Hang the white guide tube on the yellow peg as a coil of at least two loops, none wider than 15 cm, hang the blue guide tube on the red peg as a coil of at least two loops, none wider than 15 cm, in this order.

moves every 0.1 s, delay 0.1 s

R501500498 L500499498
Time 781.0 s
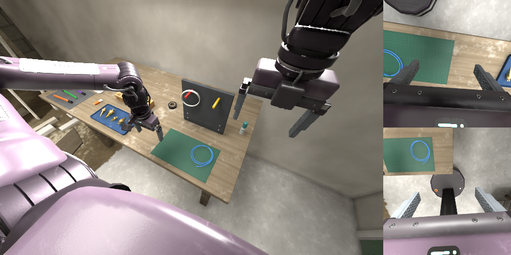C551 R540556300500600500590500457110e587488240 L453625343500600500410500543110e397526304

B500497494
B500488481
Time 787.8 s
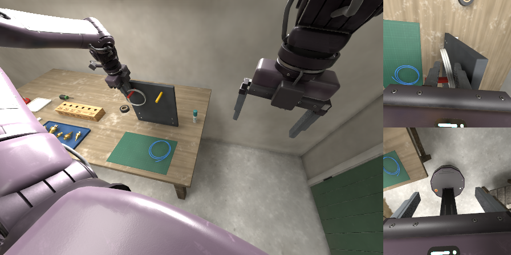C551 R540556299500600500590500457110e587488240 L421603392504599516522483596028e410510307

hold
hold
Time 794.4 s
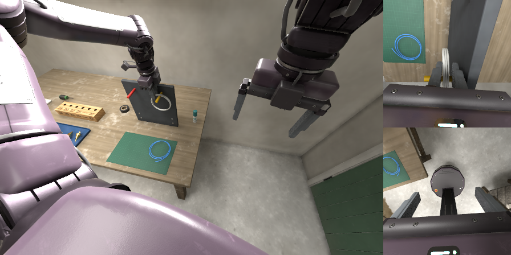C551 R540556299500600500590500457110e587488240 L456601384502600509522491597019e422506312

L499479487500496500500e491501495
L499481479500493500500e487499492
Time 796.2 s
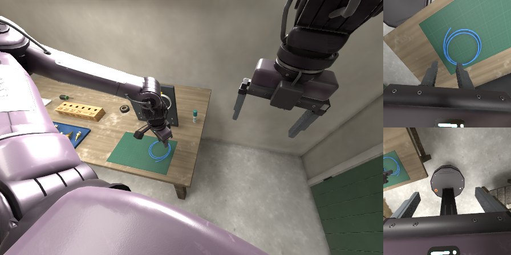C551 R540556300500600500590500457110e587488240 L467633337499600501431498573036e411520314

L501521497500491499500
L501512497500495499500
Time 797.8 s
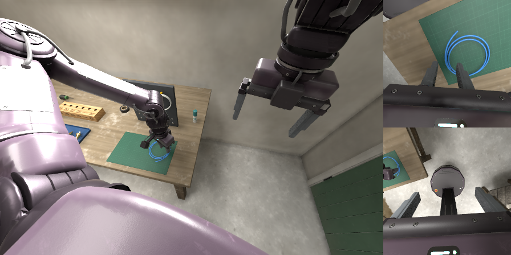C551 R540555299500600500590500457110e587488240 L468647336499600500421500562036e416525319

L501525500
L500523499
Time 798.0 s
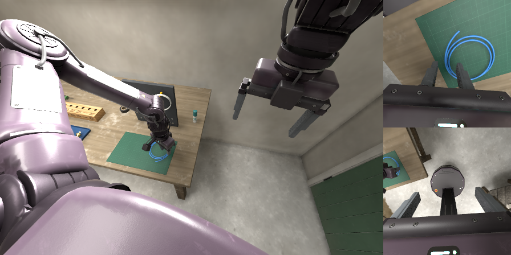C551 R540556300500600500590500457110e587488240 L468651337500600499421500562036e419526322

L500517499
L500511499501500500500
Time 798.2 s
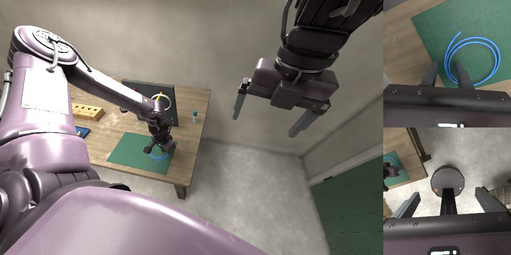C551 R540556299500600500590500457110e587488240 L467658337500600499421500562036e421529323

L501506498
L501503499e507501503
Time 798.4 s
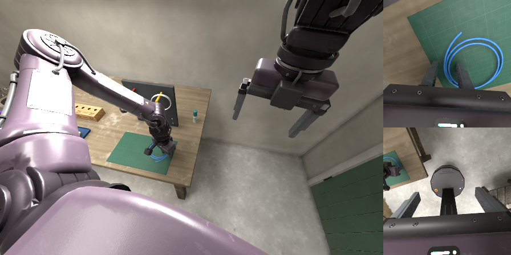C551 R540556299500600500590500457110e587488240 L468660337500600500421500562036e423531324

L500501499e506499502
hold
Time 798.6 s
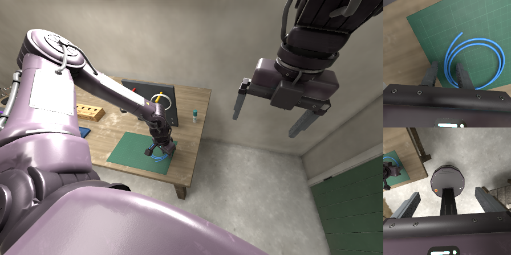C551 R540556299500600500590500457110e587488240 L468661337500600500421500562036e424531325

hold
hold
L500499499500500500464
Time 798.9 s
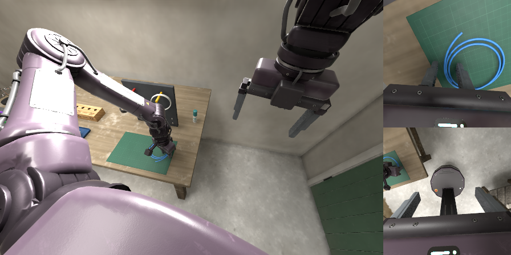C551 R540555299500600500590500457110e587488240 L468661337500600500421500562036e424531325

hold
hold
hold
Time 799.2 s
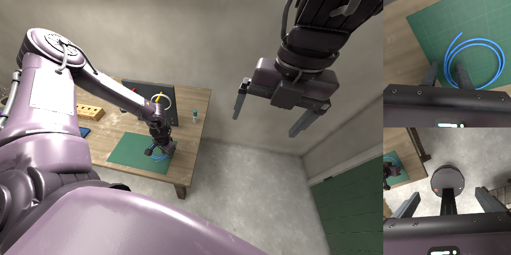C551 R540555299500600500590500457110e587488240 L468661337500600500421500562036e424531325

hold
hold
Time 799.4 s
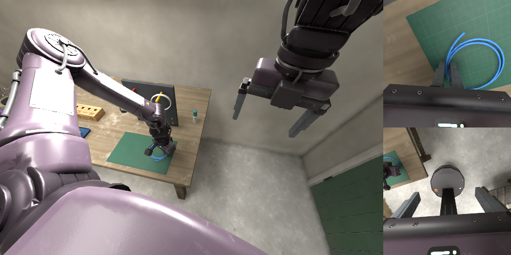C551 R540555299500600500590500457110e587488240 L468661337500600500421500562007e424531325

L501498499
L501496499
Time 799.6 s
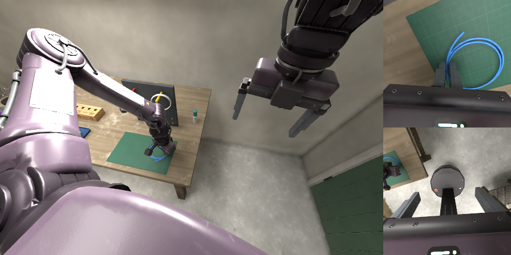C551 R540555299500600500590500457110e587488240 L468661337500600500421500562007e424531325

L500490498500501500500
L499481498500504501500
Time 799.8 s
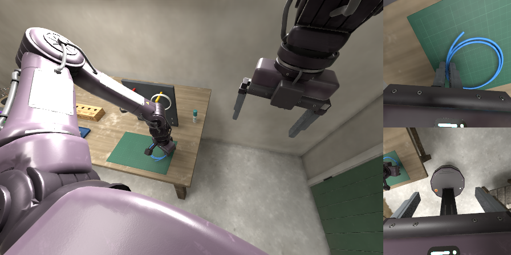C551 R540555299500600500590500457110e587488240 L468660337500600500422500562007e424530325

L499471499500507502500
L497461500499511503500
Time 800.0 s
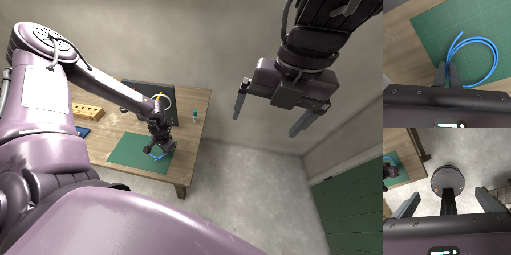C551 R540555299500600500590500457110e587488240 L467655336499600500424500565007e422528323

L496453501499515504500
L494450503499517505500
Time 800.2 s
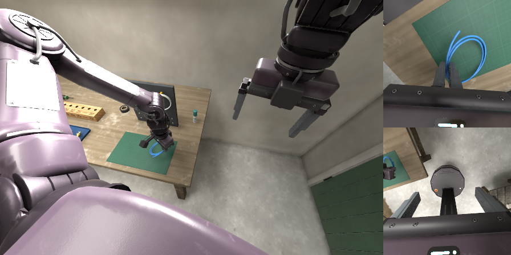C551 R540555299500600500590500457110e587488240 L467645337497600499431499572007e421523321

L492449505499517506500
L489449507499518506500
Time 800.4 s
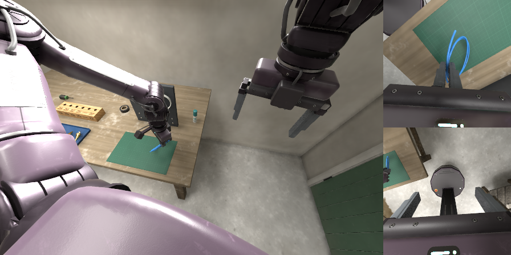C551 R540555299500600500590500457110e587488240 L465634338494600500441497581006e419516317

L486450510499518505500
L483451513499518505500e494480481
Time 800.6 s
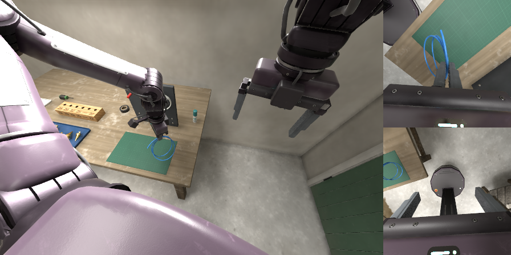C551 R540555299500600500590500457110e587488240 L462623340490599500453495588006e418510312

L479454516499518505500e493487484
L475458519499518505500e496487485
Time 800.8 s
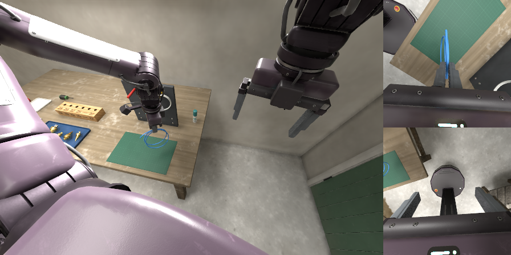C551 R540556300500600500590500457110e587488240 L458613344487599501465494594006e415505308

L471462522499518506500e501485486
L469466525499518506500
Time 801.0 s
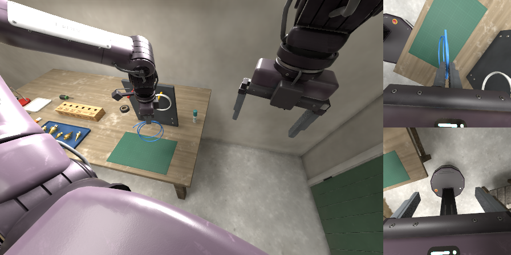C551 R540556300500600500590500457110e587488240 L452604348483599502479494598006e413502304

L467472527499517505500
L464477529499517505500
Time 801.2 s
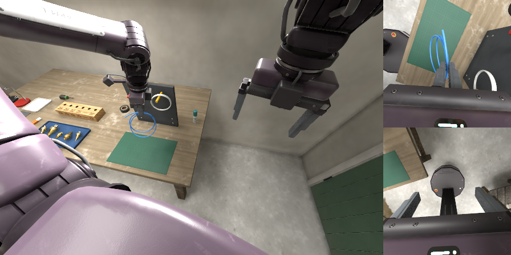C551 R540556300500600500590500457110e587488240 L445597354480598504493495600006e414499300

L464482529500517505500
L468486526500515505500
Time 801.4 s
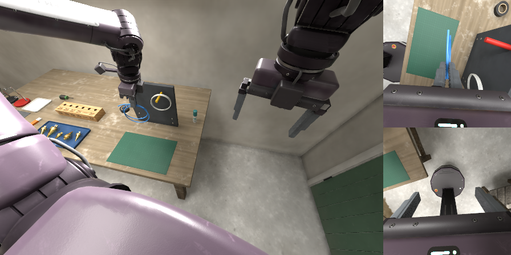C551 R540556300500600500590500457110e587488240 L437593361477597506506496600006e414497299

L475491520500512504500
L484495512500508502500
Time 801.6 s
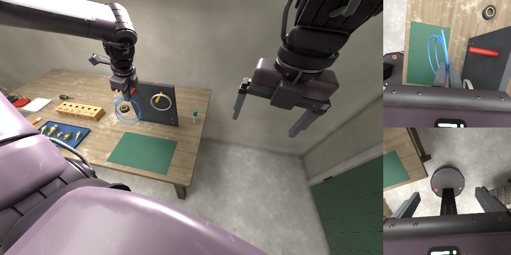C551 R540556300500600500590500457110e587488240 L432591366475597507514496599006e416496298

L492497506500504501500e500503504
Le499504504
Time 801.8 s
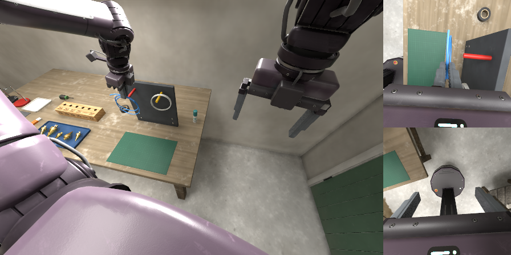C551 R540556299500600500590500457110e587488240 L427590369474596509521497598006e416496298

hold
L500499498
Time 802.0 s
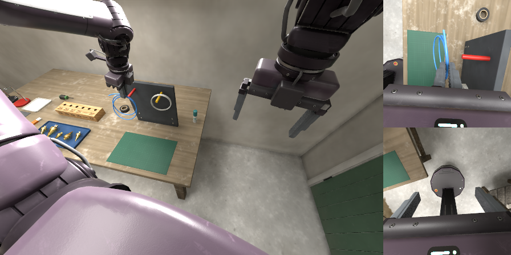C551 R540556299500600500590500457110e587488240 L427589370474596509522497598006e415497299

hold
hold
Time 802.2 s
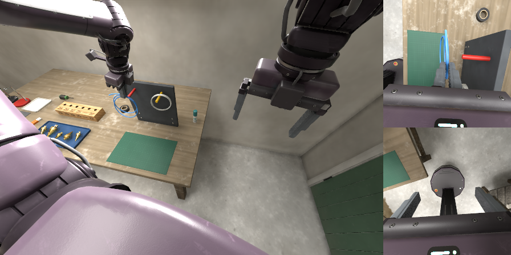C551 R540556299500600500590500457110e587488240 L427589370474596509522497598006e415497299

hold
hold
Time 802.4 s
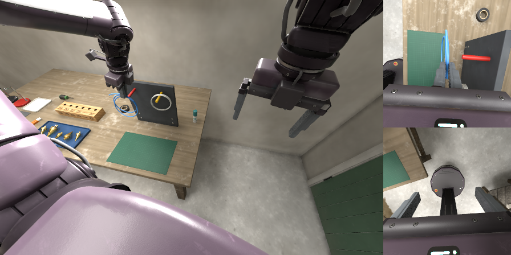C551 R540556299500600500590500457110e587488240 L427589370474596509522497598006e415497299

hold
hold
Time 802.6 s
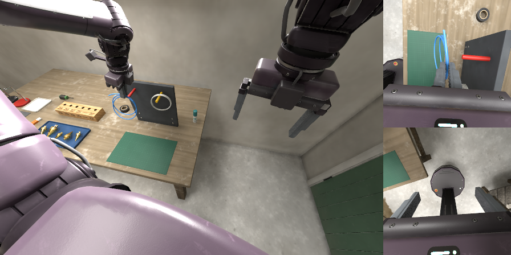C551 R540556299500600500590500457110e587488240 L427589370474596509522497598006e415497299

hold
hold
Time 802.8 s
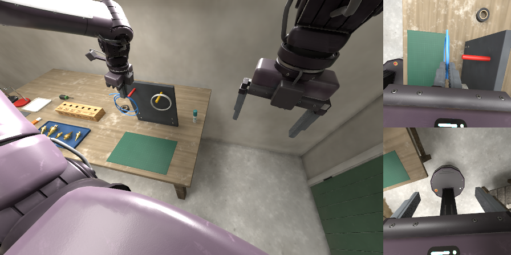C551 R540556299500600500590500457110e587488240 L427589370474596509522497598006e415497299

hold
hold
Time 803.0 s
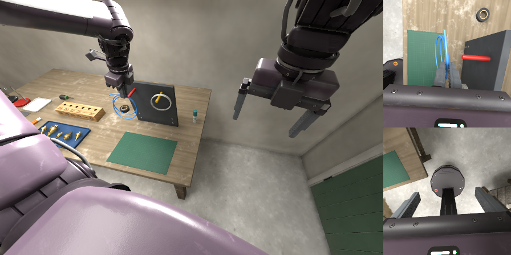C551 R540556299500600500590500457110e587488240 L427589370474596509522497598006e415497299

hold
hold
